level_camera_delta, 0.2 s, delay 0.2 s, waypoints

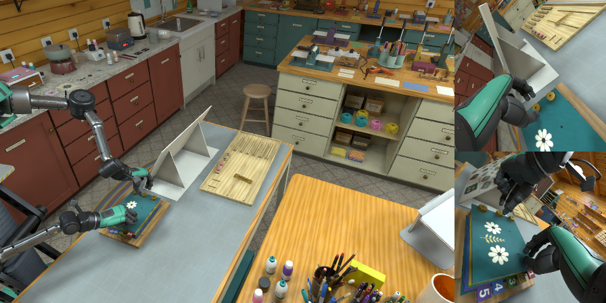R -358 896 712, 36 91 22, 75 -42 50, 2, tips 15 39 124, 23 56 126, 6 56 126, -10 40 66, -21 39 60. L -334 875 862, 2 100 0, -49 1 -87, 28, tips 15 -26 125, 24 -68 125, 7 -69 125, -10 -40 66, -21 -39 59. Base. Camera 977, 1 61 79, 100 -1 0

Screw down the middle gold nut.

R500508498500500501514t499487503i500499500m500499500r500500500l500499499 L498502500500447502499t500500500i500500501r500500500l501500499 B500500500
